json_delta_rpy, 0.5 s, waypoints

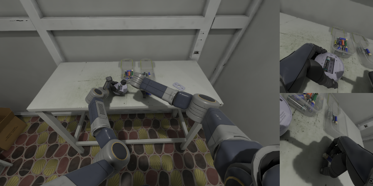R 656 -154 -1, -8 -16 -98, 90 -44 0, 11, tips 17 28 106, 18 66 108, 6 44 74, -10 40 66, -21 39 59. L 708 17 34, 28 -70 -65, -93 -36 -2, 92, tips 15 9 124, 22 -100 126, 4 -96 126, -12 -96 121, -28 -96 107. Camera 113 -15 597, 68 -12 -72, -17 -98 0

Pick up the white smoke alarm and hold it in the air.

{"right": {"position": {"x": 0.4, "y": 0.0, "z": -0.2}, "rotation": {"roll": 0.1, "pitch": -0.3, "yaw": 0.1}, "grip": 0.10, "thumb": {"thumb_x": -0.1, "thumb_y": 0.6, "thumb_z": 0.7}, "index": {"index_x": 0.0, "index_y": -1.4, "index_z": -0.2}, "middle": {"middle_x": -0.2, "middle_y": -0.6, "middle_z": 0.6}, "ring": {"ring_x": 0.0, "ring_y": 0.0, "ring_z": 0.2}, "little": {"little_x": 0.0, "little_y": 0.2, "little_z": -0.2}}, "left": {"position": {"x": 0.7, "y": -0.8, "z": -3.3}, "rotation": {"roll": 0.1, "pitch": 0.3, "yaw": -0.6}, "grip": 0.78, "thumb": {"thumb_x": 0.9, "thumb_y": -42.6, "thumb_z": 2.2}, "index": {"index_x": -2.0, "index_y": 26.0, "index_z": 0.0}, "middle": {"middle_x": 0.7, "middle_y": 14.1, "middle_z": -1.1}, "ring": {"ring_x": 0.0, "ring_y": 5.0, "ring_z": 0.0}, "little": {"little_x": 1.0, "little_y": 4.0, "little_z": 1.0}}}
